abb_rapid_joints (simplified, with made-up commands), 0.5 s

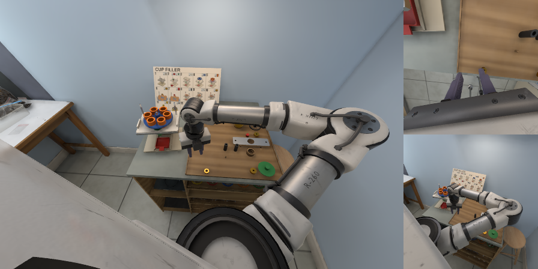R joints 34 105 -87 133 -77 81 57, 531 193 918, 0 0 -100, 65 -76 0, 37. Torso joints 609. Base. Camera 242 33 1399, 61 28 -74, 41 -91 0
MoveAbsJ [34.3,105.2,-87.3,132.8,-76.9,81.5,57.1], v10, fine, tool0;
g_MoveTo 36.6;
Set_torso [609.3];
Set_base [0.0,0.0,0.0];

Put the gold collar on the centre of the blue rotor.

MoveAbsJ [43.7,100.3,-97.1,140.5,-88.9,77.3,53.8], v200, fine, tool0;
Set_torso [610.1];
